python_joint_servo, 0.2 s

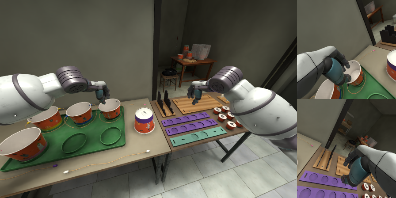R joints 70 50 -29 120 40 -87 41, 738 -280 1055, 17 0 -98, 98 0 17, 34, tips 22 31 153, 34 85 154, 9 86 154. L joints 102 65 -71 120 49 -70 58, 736 280 1055, 17 0 -98, -98 0 -17, 21, tips 21 -36 154, 34 -80 156, 9 -76 153. Torso joints 443. Base. Head 0 35. Camera 222 0 1416, 82 0 -57, 0 -100 0
right.servo_j([1.218, 0.880, -0.502, 2.095, 0.694, -1.519, 0.711])
right.gripper.move(0.034)
right.move_thumb(0.022, 0.031, 0.153)
right.move_index(0.034, 0.085, 0.154)
right.move_middle(0.009, 0.086, 0.154)
left.servo_j([1.775, 1.141, -1.239, 2.099, 0.847, -1.226, 1.009])
left.gripper.move(0.021)
left.move_thumb(0.021, -0.036, 0.154)
left.move_index(0.034, -0.080, 0.156)
left.move_middle(0.009, -0.076, 0.153)
torso.move(0.443)
base.move(0.000, 0.000, 0.000)
head.move(0.002, 0.610)

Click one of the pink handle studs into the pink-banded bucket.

right.gripper.move(0.035)
right.move_thumb(0.022, 0.030, 0.153)
left.gripper.move(0.062)
left.move_thumb(0.021, 0.004, 0.154)
left.move_index(0.027, -0.122, 0.155)
left.move_middle(0.008, -0.054, 0.108)
